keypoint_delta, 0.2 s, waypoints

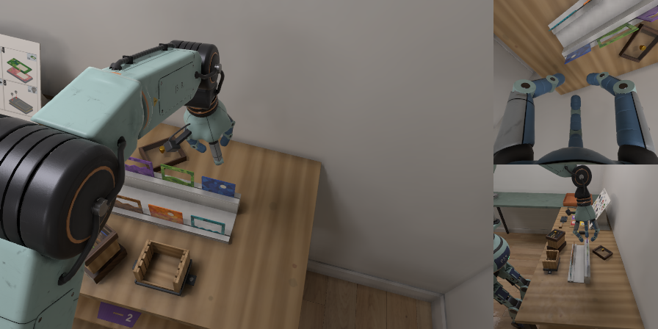R -7 643 516, 17 98 10, -30 -5 95, 40, tips 0 -28 146, 24 14 147, -24 14 147. Base. Camera 1701, 8 80 60, 100 -10 0

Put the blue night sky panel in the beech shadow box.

R507515508476502485490502498t500500499i500500500m500500500 B500500500
